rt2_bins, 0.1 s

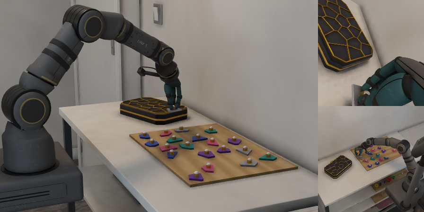R 567 230 86, 0 -1 -100, 76 65 -1, 6, tips 13 29 105, 17 48 106, 3 48 106. Base. Camera -122 -1334 513, 37 90 -24, 92 -38 -1

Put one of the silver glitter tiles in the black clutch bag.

0 133 143 128 129 127 134 255 128 128 128 128 128 128 128 128 128 128 128 128
